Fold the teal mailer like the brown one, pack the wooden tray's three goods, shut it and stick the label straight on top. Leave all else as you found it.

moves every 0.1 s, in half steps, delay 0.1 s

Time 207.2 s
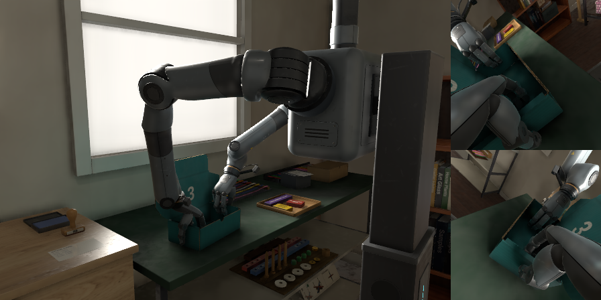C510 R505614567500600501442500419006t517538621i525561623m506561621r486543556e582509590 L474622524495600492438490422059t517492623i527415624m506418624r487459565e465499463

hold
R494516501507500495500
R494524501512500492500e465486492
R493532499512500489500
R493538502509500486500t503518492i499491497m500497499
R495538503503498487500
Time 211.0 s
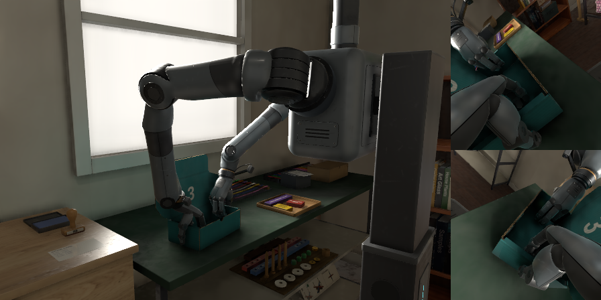C510 R504617567513598511444517419004t517537621i524557622m506558620r486543554e572506586 L474622524494599492439490422059t516492623i527415624m506418624r487459565e465500463

L498526499
R504542501
Re492522491 L497526497
hold
hold
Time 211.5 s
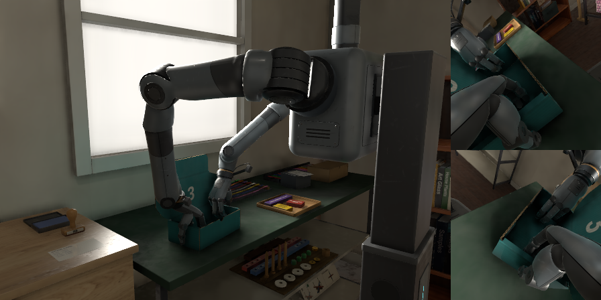C510 R504618566516598512444519419004t516536621i524556622m506557620r486543554e570506585 L474622524494600492439490422059t516492623i527415624m506418624r487459565e465500463

R507542503490500490500
R507542503489500486500
R507542503487502484500
R509542505487502484500
L498526499
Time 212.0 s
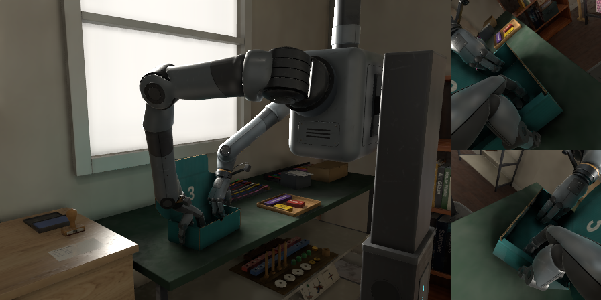C510 R504618566520598510446519418004t516535622i524556622m506556619r486543553e569508585 L474622524494600492439490422059t516492623i527415624m506417624r487459565e465500463

hold
hold
R510542503489504488500
R512544502487504484500
R513544503484504482500
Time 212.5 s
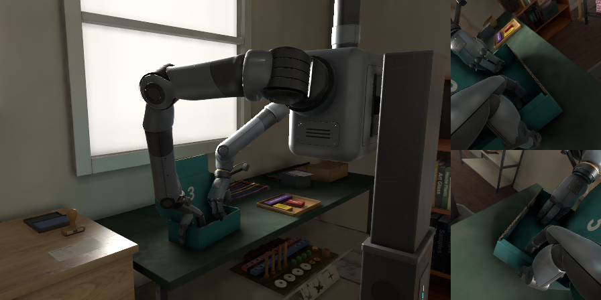C510 R504618566522597509446520418004t516535622i524556622m506556619r486542553e569508584 L474622524494599492439490422059t516492623i527415624m506417624r487459565e465500463

R513544503483504483500
R513546503486504486500
hold
hold
R513544506485504490500
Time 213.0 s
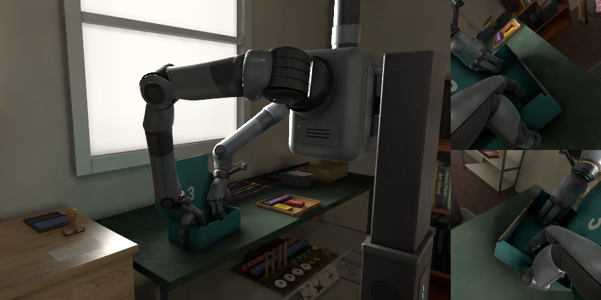C510 R504618566526596507447520417005t515534622i524555622m506556619r486542552e567510583 L474622524494599492439490422059t516492623i527415624m506417624r487459565e465500463

R513542506482506493500
R513542506481508495500
R513542506479508494500
hold
hold
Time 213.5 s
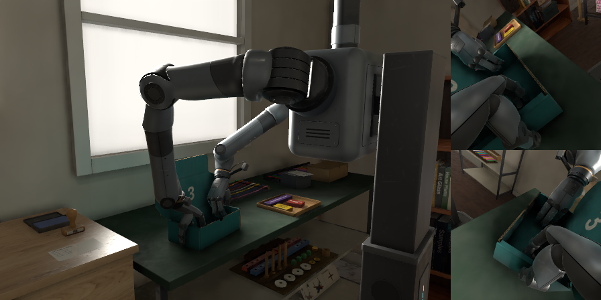C510 R504617566523597502447514417005t514533622i524554621m506555619r486542553e569512584 L474622524494600492439490422059t516492623i527415624m506417624r487459565e465500463

R518534507489506504500
R518526507492508516500
R519518505491508521500e546504519
R516512505491506521500e549506516
R511510506492504516500e542512511
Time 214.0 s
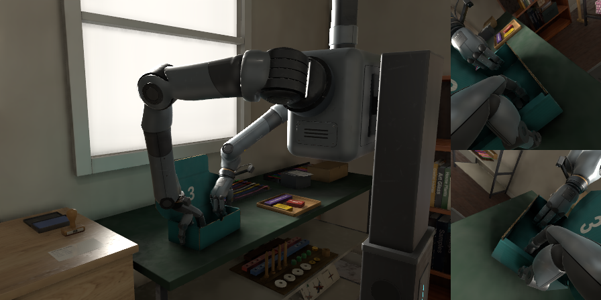C510 R505617566509600502444507417004t515535622i524556622m506556620r486544556e576509587 L474622524495600492438490422059t516492623i527415624m506418624r487459565e465499463

R505506507491504514500t505531486i499487495m500494498e535512508
R503506505494504508500t505530487i499486495
Ri499485495m500492497
hold
R501508506i499484494
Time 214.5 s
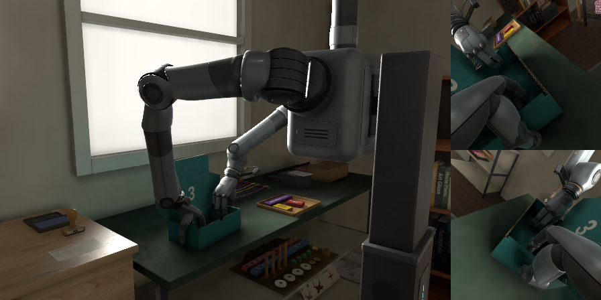C510 R505617567500600499443500418004t515537622i524557623m506557621r486544557e582510589 L474622525495600492438490422059t516492623i527415624m506418624r487459565e465499463

hold
R502510504500502497500
R500512503506502492500
R500518503516500487500
R502524504518500484500
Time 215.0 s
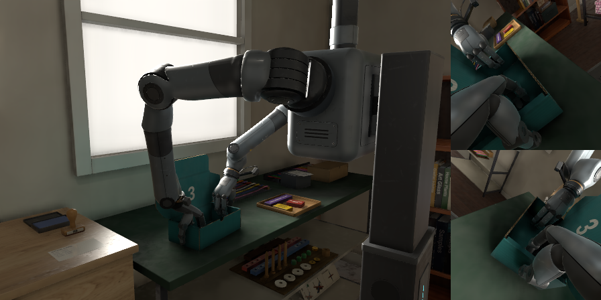C510 R505617566505600505442507419003t515537622i524557624m506557621r486544556e578507589 L474622525495600492438490422059t516492623i527415624m506418624r487459565e465499463

R502530507514500483500
R505538507507500482500
R507542508501500483500t506530485i499486494m500494498
R508544509500500487500
hold
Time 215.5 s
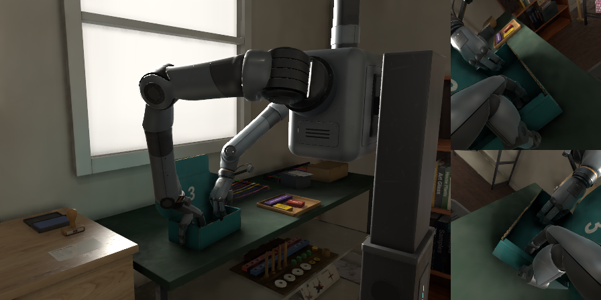C510 R505618566516598511443518420003t515536622i524556623m506556620r486543556e572505586 L474622524494600492438490422059t516492623i527415624m506417624r487459565e465500464

hold
R511542509494498488500
R512544507490498481500
R513544506490500484500
hold
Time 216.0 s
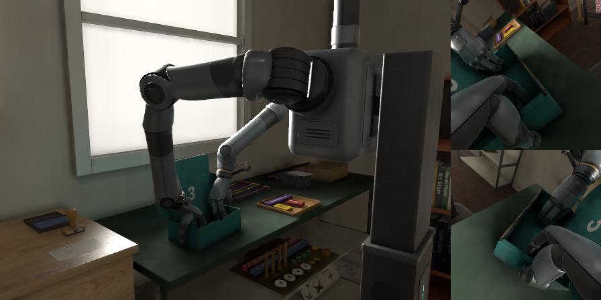C510 R505618566521597509445519418004t515535622i524555623m506556620r486543555e570507585 L474622524494600492438490422059t516492623i527415624m506417624r487459565e465500464

hold
R515544507492502491500
R515544507487502487500
R516544505487502484500
R516546505487502484500 Lr500500501
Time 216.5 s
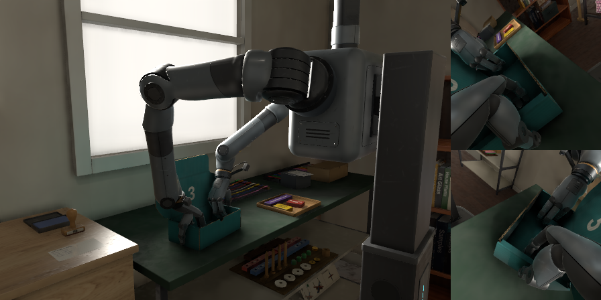C510 R505618566523597507446519418004t515534622i524555622m506555620r486543554e569509585 L474622524494600492439490422059t516492623i527415624m506417624r487459565e465500464

R518546507487502487500
hold
hold
R518544507486504491500
R518544507484504492500e498538490
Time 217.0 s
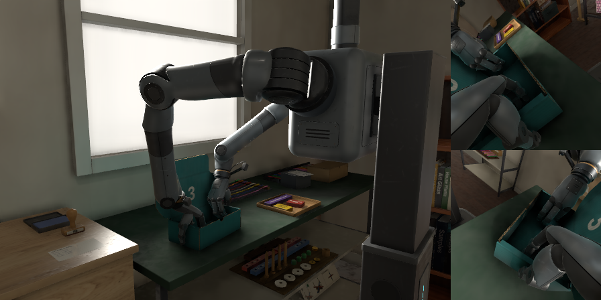C510 R505618566525597506447519417004t515534623i524554622m506554620r486543554e568510584 L474622524494600492439490422059t516492623i527415624m506417624r487459566e465500464

R515544507482506493500
R515544507482506493500
hold
Ri499490496
R516544508486506491500
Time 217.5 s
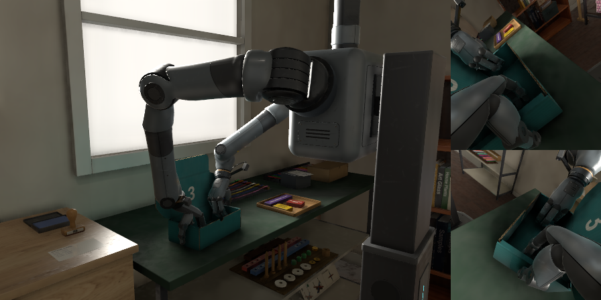C510 R505617566523597502446514417004t514533623i524553622m506553620r486543554e569511584 L474622524494600492439490422059t516492623i527415624m506417624r487459566e465500464

hold
hold
R516530508489506507500t505527490i499492497m500498499r500500502
R517516511492508522500t502509498i500497499m500499500r500500501
R516504508493506528500t499499500i500500499m500500499r500500499
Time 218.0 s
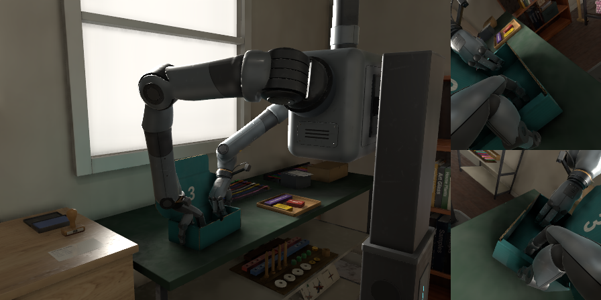C510 R505617566514599502445509417005t515533623i524554623m506555621r486544556e574509587 L474622524495600492438491422059t516492623i527415624m506418624r487459566e465499463

R512496507497506529500t499498500i500500499m500500499
R508494506498504519500t500496500i500500499m500500499 L497524495
R502494504t500496500i500500499m500501499
R499498504t500494500i500504500m500505500r500499502
Rt501496501i501507501m500508502r500497506
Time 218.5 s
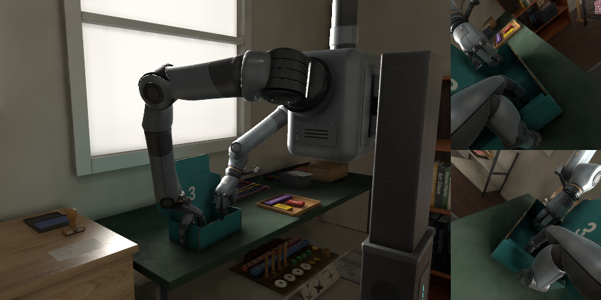C510 R506615566500600501442501418012t515530623i525559623m506558621r486543554e583508590 L475622525495600492438490422059t516492623i527415624m506417624r487459566e465499463

Ri501509501m500511503r500497507
R497504503t502499501i500505501m500506503r500497507
R496504502m500501501r500499506
Rt501501500m500498501r500501505
R495498503r500501503
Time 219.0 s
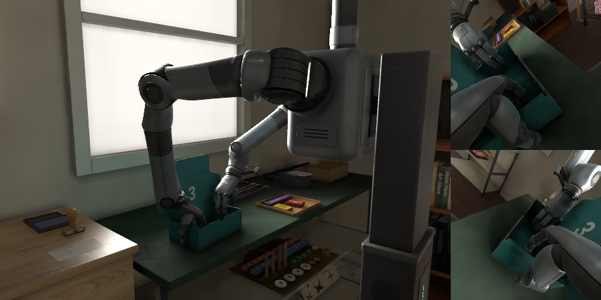C510 R506615567500600501442500419025t516526624i525567625m506568624r487539564e583508590 L475622525495600492438490422059t516492623i527415624m506417624r487459566e465499463

R491476508e500478503
R487452513r500500501e503464505
R495448519e512462507
R506458521e522472508
R509480518
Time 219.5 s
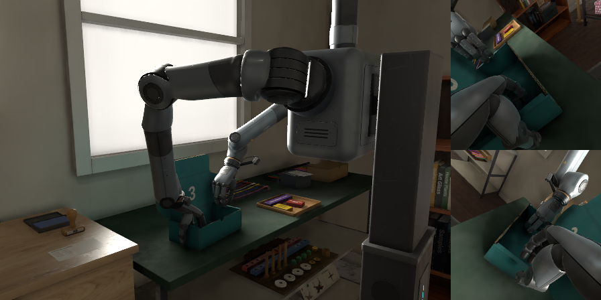C510 R505605569500600501442501419023t517527624i525567625m506566625r487540567e584502591 L474622525495600492438490422059t516492623i527415624m506417624r487459566e465499463

R504498511
R499514507
R496520505
R496522502
R497522503m500501500
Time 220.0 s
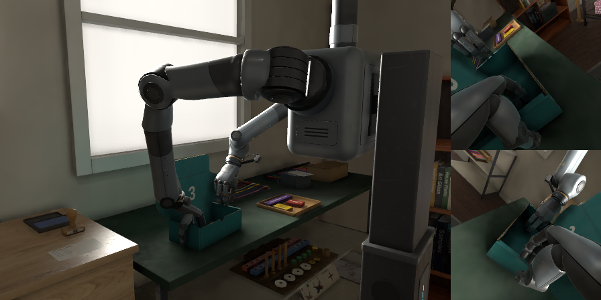C510 R506605571500600500442500418022t517527624i525567625m506565623r487540567e586502591 L474622525495600492438490422059t516492623i527415624m506417624r487459566e465499463

R498522506
Rm500504502
Rm500505504
Ri500502501
R499518507498500499500m500506504
R501510508491500505500m500507505
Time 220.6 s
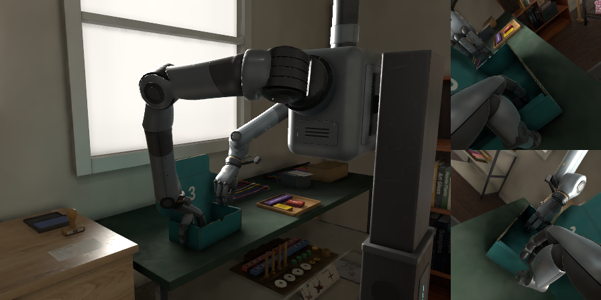C510 R506606570499600500442499418021t517527624i525566624m506564622r487540567e586503591 L474622525495600492438490422059t516492623i527415624m506417624r487459566e465499464

R501504508480500512500i500502501m500508505
R501508506475500515500i500502500m500508504
R497512503475500515500i500500499
R496516502484500510500m500499499
R496518502i500499500m500496498e497516497
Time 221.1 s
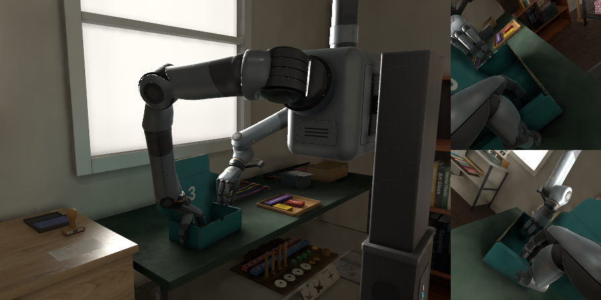C510 R506606571487597482444478420026t517527624i525568625m506572627r487540567e593514591 L475622525495600492438490422059t516492623i527415624m506417624r487459566e465499463

R497518503m500496498e493506499
R496516505
R499514504i500498500m500498499
Ri500497500
Rm500497499
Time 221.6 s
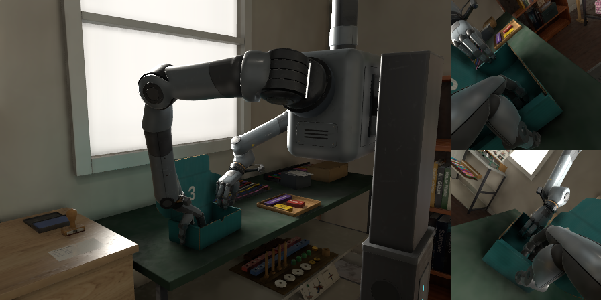C510 R506609570486597481444476421025t517527624i526569625m506569625r487540567e592515590 L474622525495600492438490422059t516492623i527415624m506417624r487459566e465499463

Ri500496499m500497499
R499502504
R499490504i500496499m500496499
R499478507i500496499
R500480510504500498500m500496498
R502492510505500497500i500497499m500498499
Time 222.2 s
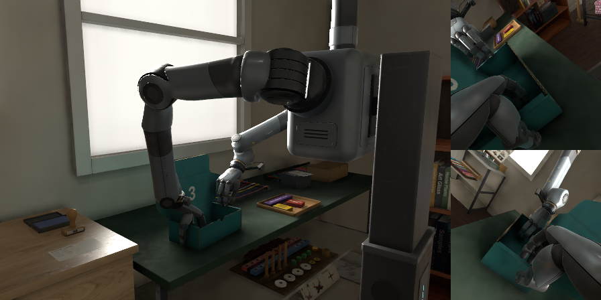C510 R506606571486597482444477421022t517527624i525565624m506565624r487540567e593514591 L475622525495600492438490422059t516492623i527415624m506417624r487459566e465499463

R501506506i500501500m500501500
R496516505i500502501m500502501
R496522502m500502501
R497526503i500503501
R497528503i500504501
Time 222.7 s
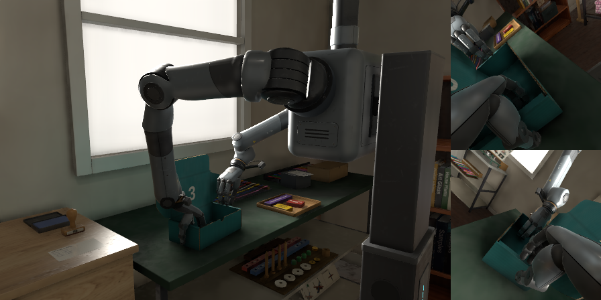C510 R507606571487598483444478420021t517527624i525564624m506566624r487540567e593513591 L475622525494600492438490422059t516492623i527415624m506417624r487459566e465500463

R497528503503500497500m500502501
Ri500505502
hold
Ri500505502m500502501
R496532502i501506502
R496536502m500502501
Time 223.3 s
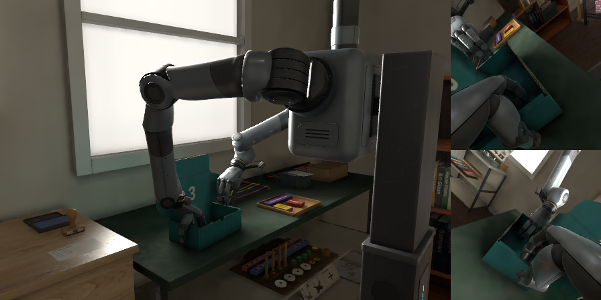C510 R507606571487598482444478420022t517527624i525565624m506566624r487540567e593513591 L475622525494600492438490422059t516492623i527415624m506417624r487459566e465500463

R496540502i501507502
R497542503m500503501
R497542503i501508502
Rm500503502
Ri501508503m500503502
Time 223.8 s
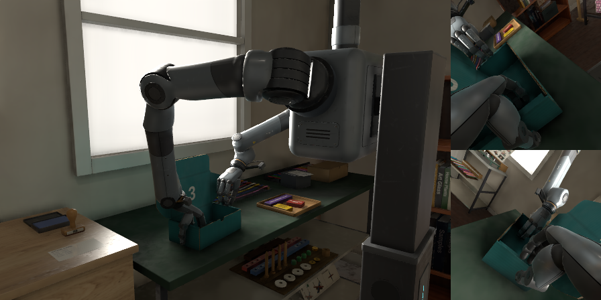C510 R507606571487597482444477420022t517527624i525565624m506566624r487540567e592514591 L475622525494599492438490422059t516492623i527415624m506417624r487459566e465500464

Ri501509503
R496538502t500497500i501512503m500506502 L494522495
R496524502509502492500t500491500i502520502m500513502e489486501 L495510496
R496508499513502490500t500486500i503528501m500521501e488466506 L495494496
R494490495516500490500t500483499i503531498m500527499 L495480496
R497472497515500491500t500482500i501513498m500524499 L498468499i500502500
R501472498t500482500i501507499 L504476498r500500501
